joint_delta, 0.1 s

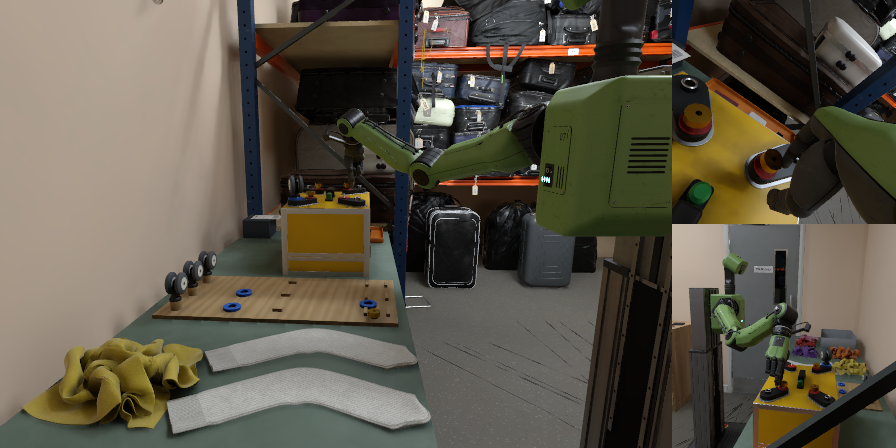R joints 53 56 60 -104 52, 444 -697 240, -4 0 -100, -11 -99 1, 16, tips 15 25 124, 15 69 125, 7 44 74, -10 40 66. Torso joints 674. Base. Camera 491 698 391, 1 -98 -20, -100 -1 0

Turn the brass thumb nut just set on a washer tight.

R531506440556473499t500500500i500496500m500500500r500500500 B500500500
